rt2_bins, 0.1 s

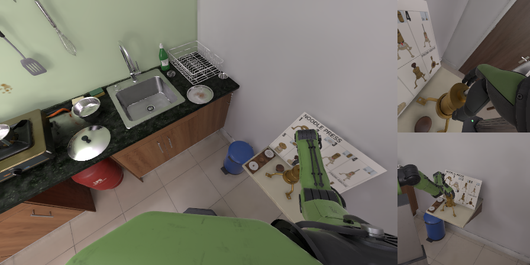R 386 -486 195, 1 1 -100, -81 -58 -1, 73, tips 15 3 125, 23 92 126, 6 91 125, -10 40 66. Base. Camera 119 5 918, 53 4 -84, 7 -100 0

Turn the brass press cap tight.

0 128 128 128 130 126 164 73 128 129 128 128 127 128 128 128 128 128 128 128 128 128 128
